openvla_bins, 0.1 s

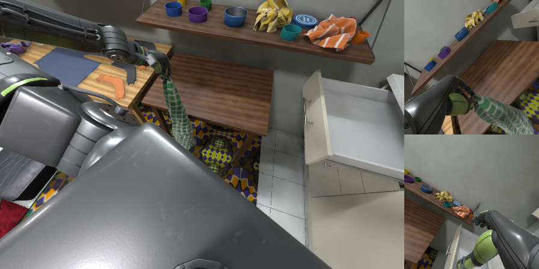R 392 -95 146, 6 6 100, 34 -94 4, 90, tips 15 -6 124, 21 99 125, 4 99 125, -13 100 122, -28 98 106. L -158 -242 570, 6 39 92, -50 81 -31, 0, tips 21 -54 120, 20 -69 125, 4 -43 122, -13 -54 121, -28 -56 109. Base. Head 40 62. Camera 1418, 0 -47 -88

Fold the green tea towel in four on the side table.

128 128 128 128 128 128 241 128 128 128 128 128 128 128 128 128 128 128 128 128 128 128 130 121 118 131 131 129 0 128 128 128 128 128 128 128 128 128 128 128 128 128 128 128 128 128 128 128 128
